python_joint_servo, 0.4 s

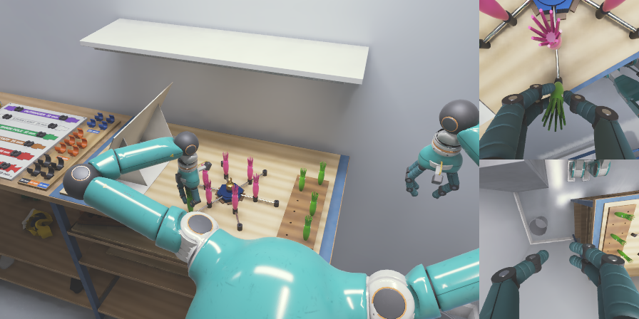R joints 166 92 -86 110 128 -114 -30, 359 -272 328, 16 1 -99, 0 100 1, 31, tips 0 -25 145, 12 24 147, -12 23 147. L joints 111 124 -71 136 -70 89 -84, 322 385 89, 1 4 -100, -54 -84 -4, 9, tips 0 13 144, 12 -14 146, -12 -13 146. Torso joints 373. Base. Camera -486 -124 975, 74 30 -60, 38 -92 0
right.servo_j([2.902, 1.613, -1.493, 1.924, 2.237, -1.991, -0.527])
right.gripper.move(0.031)
right.move_thumb(0.000, -0.025, 0.145)
right.move_index(0.012, 0.024, 0.147)
right.move_middle(-0.012, 0.023, 0.147)
left.servo_j([1.932, 2.160, -1.247, 2.373, -1.214, 1.554, -1.463])
left.gripper.move(0.009)
left.move_thumb(0.000, 0.013, 0.144)
left.move_index(0.012, -0.014, 0.146)
left.move_middle(-0.012, -0.013, 0.146)
torso.move(0.373)
base.move(0.000, 0.000, 0.000)

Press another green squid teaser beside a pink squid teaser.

right.servo_j([2.901, 1.609, -1.494, 1.921, 2.236, -1.989, -0.527])
right.move_thumb(0.000, -0.024, 0.146)
left.servo_j([1.910, 2.157, -1.268, 2.380, -1.238, 1.521, -1.463])
left.gripper.move(0.000)
left.move_thumb(0.000, -0.022, 0.121)
left.move_index(0.012, 0.017, 0.129)
left.move_middle(-0.012, 0.017, 0.129)
